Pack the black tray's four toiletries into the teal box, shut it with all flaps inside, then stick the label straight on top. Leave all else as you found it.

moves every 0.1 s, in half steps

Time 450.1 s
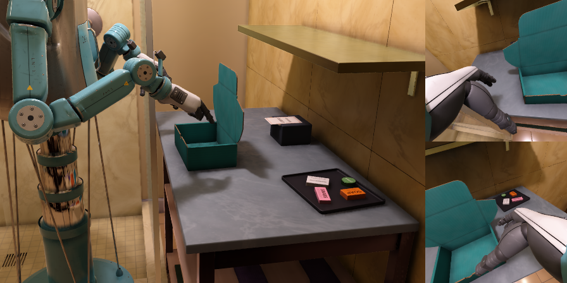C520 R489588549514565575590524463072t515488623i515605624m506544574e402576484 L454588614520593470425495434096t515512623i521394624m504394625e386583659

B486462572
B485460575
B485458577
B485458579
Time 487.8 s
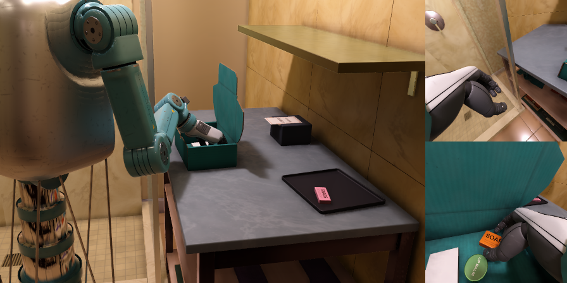C520 R506627573521587545591500458029t515516624i515577626m506544573e464598490 L412602594536593496502495400026t515474624i521433625m504433625e334597572

R498474498502500500500
R493450491509500495500
R485430482519500491500
R484422468525500489500e497498450
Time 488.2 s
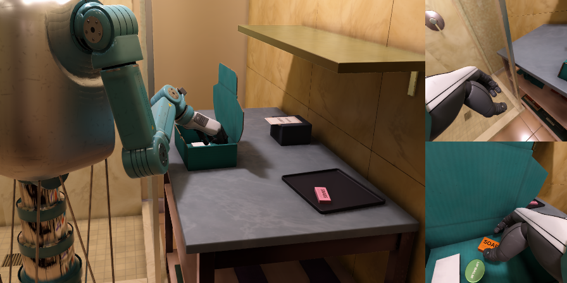C520 R504617571524582551591500458029t515516624i515577626m506544574e463598487 L412602594536593496502495400026t515474624i521433625m504433625e334597572

R488430455525498489500t500498500i500502500e503492433
R503452435521496489500e506482408
R517474419517494490500e511468386
R528492409513494492500e517450371
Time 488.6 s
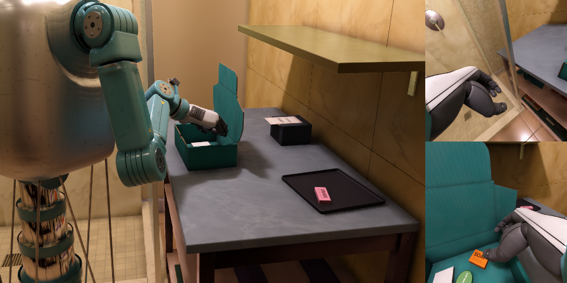C520 R505606558528571564592499460032t515515624i515579626m506544574e464594468 L412602594536593496502495400026t515474624i521433625m504433625e334597572

R536502406509492495500e521430370
R547506413507490495500e524416380
R558506420505490495500e527410398
R571508430504488497500e532408419
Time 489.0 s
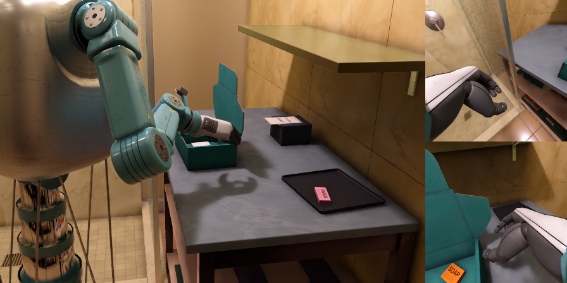C520 R514606539526566570594498467032t515515624i515579626m506544574e469577442 L412602594536593496502495400026t515474624i521433625m504433625e334597572

R583510439502488500500e532414439
R590512446500488500500e535422457
R592512449500486500500e535432473
R594512449500486500500e532442484
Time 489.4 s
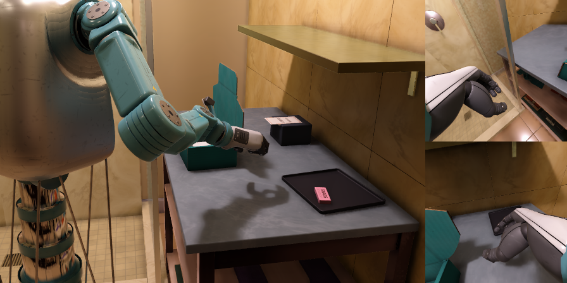C520 R532608527518566573597499477032t515514624i515579626m506544574e476559432 L412602594536593496502495400026t515474624i521433625m504433625e334597572

R594514447500488500500e529452490
R592516447498490500500e530462498
R590518448498490500500e533470506
R590520448498492500500e536478513
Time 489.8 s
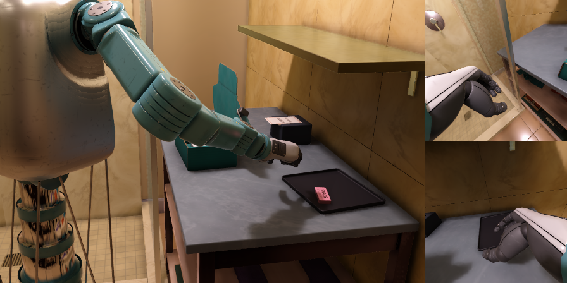C520 R552612516511566574599499485032t515514624i515579626m506544574e483550431 L412602594536593496502495400026t515474624i521433625m504433625e334597572

R588522448498492500500e537486519
R584522449498492500500
R579520453500494502500
R560514464500496500500
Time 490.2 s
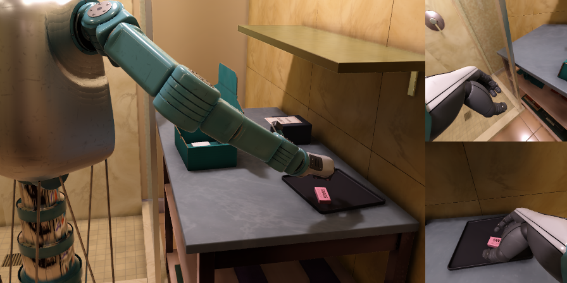C520 R570616505506566575600500491032t515514624i515579626m506544574e492548436 L412602594536593496502495400026t515474624i521433625m504433625e334597572

R537510477498498500500
R517506490
hold
R500500500
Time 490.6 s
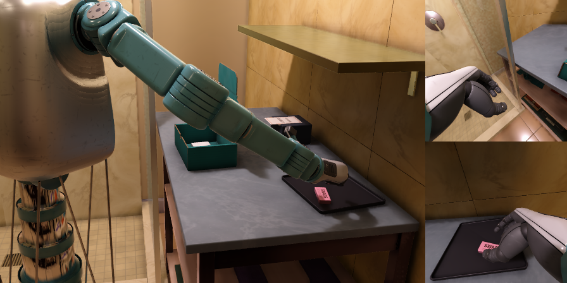C520 R575618502505567574600500492032t515514624i515579626m506544574e495548438 L412602594536593496502495400026t515474624i521433625m504433625e334597572

hold
R500502500
R500510502
R501522506t500503500i500496500
R499536510t500506500i500494500
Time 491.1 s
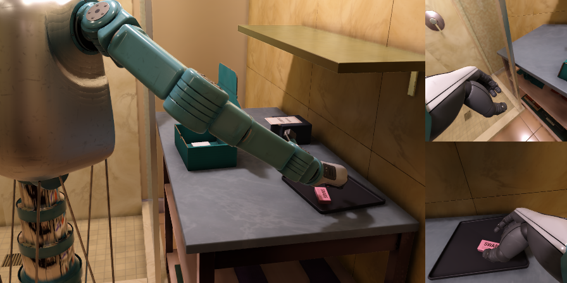C520 R575621503505567574600500492029t515516624i515577626m506544574e495550439 L412602594536593496502495400026t515474624i521433625m504433625e334597572

R500542512i500494500
R501536508t500505500i500493500
R500528502t500504500
Rt500504500
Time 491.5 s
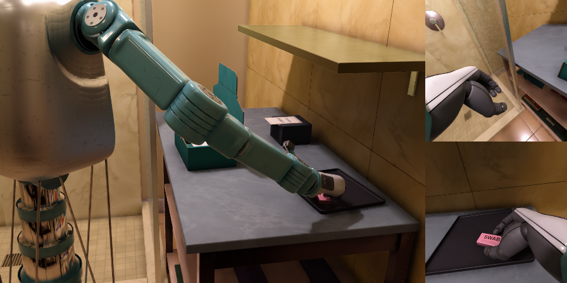C520 R575628504505567574600500492020t515522624i515570626m507544574e494557443 L412602594536593496502495400026t515474624i521433625m504433625e334597572

R500504500i500496499
R500502500t500502500i500499500
Rt500504500i500494500
Rt499505500
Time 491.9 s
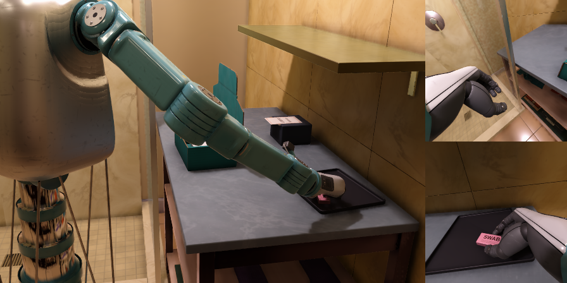C520 R575628504506567574600500492015t516525625i515567626m507544574e494557443 L412602594536593496502495400026t515474624i521433625m504433625e334597572

Rt499502500
Rt500504499i500495498
Rt500508498i501491497m500500497
Rt501511497i502489497
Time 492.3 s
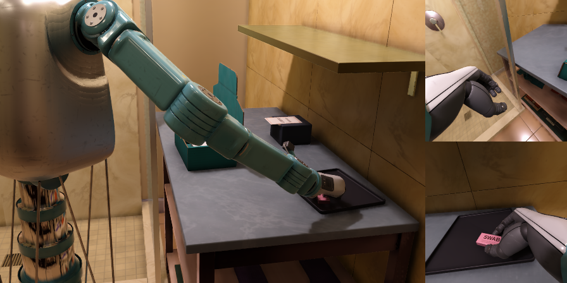C520 R575628504505567574600500492014t516525625i515565625m507544573e494557443 L412602594536593496502495400026t515474624i521433625m504433625e334597572

R500498500m500500497
R500490500t500512497m500500497
R500476500t500508498i501492498m500500497
R500464500t500505499i500495499m500500497
